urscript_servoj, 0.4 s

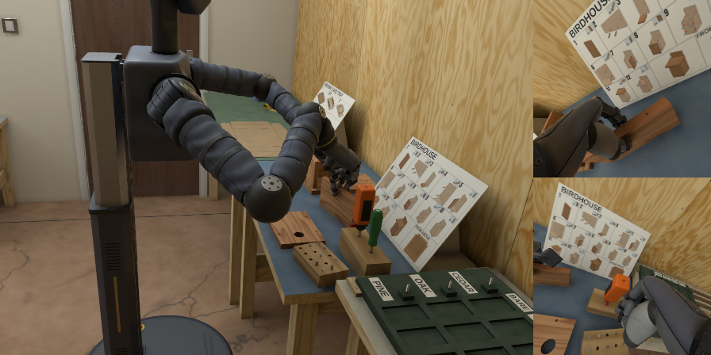R joints 52 55 -49 127 45 -91 73, 500 -218 234, 1 14 -99, 97 -25 -2, 0, tips 21 44 80, 18 46 124, 6 44 74, -10 40 66, -23 38 59. L joints 80 15 -104 84 43 -73 96, 607 29 94, 0 0 -100, -97 -23 0, 14, tips 15 -30 125, 24 -59 126, 6 -59 126, -10 -40 66, -22 -39 59. Torso joints 746. Base. Camera 45 -1281 723, 21 90 -39, 98 -21 6
servoj([0.9049, 0.9582, -0.8537, 2.2123, 0.7837, -1.5941, 1.2800]) # right
rq_move(255) # right
set_thumb([0.021, 0.044, 0.080]) # right
set_index([0.018, 0.046, 0.124]) # right
set_middle([0.006, 0.044, 0.074]) # right
set_ring([-0.010, 0.040, 0.066]) # right
set_little([-0.023, 0.038, 0.059]) # right
servoj([1.3974, 0.2649, -1.8205, 1.4662, 0.7480, -1.2672, 1.6840]) # left
rq_move(217) # left
set_thumb([0.015, -0.030, 0.125]) # left
set_index([0.024, -0.059, 0.126]) # left
set_middle([0.006, -0.059, 0.126]) # left
set_ring([-0.010, -0.040, 0.066]) # left
set_little([-0.022, -0.039, 0.059]) # left
set_torso([0.746])
set_base([0.000, 0.000, 0.0000])

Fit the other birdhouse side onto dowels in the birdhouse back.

servoj([0.9047, 0.9589, -0.8534, 2.2138, 0.7840, -1.5946, 1.2808]) # right
set_thumb([0.022, 0.044, 0.081]) # right
set_index([0.018, 0.048, 0.125]) # right
servoj([1.4284, 0.2701, -1.8230, 1.4866, 0.7747, -1.2786, 1.6837]) # left
rq_move(255) # left
set_thumb([0.018, -0.055, 0.116]) # left
set_index([0.022, -0.048, 0.122]) # left
set_middle([0.005, -0.050, 0.120]) # left
set_ring([-0.010, -0.040, 0.061]) # left
set_little([-0.020, -0.040, 0.055]) # left
set_base([0.000, 0.000, 0.0005])
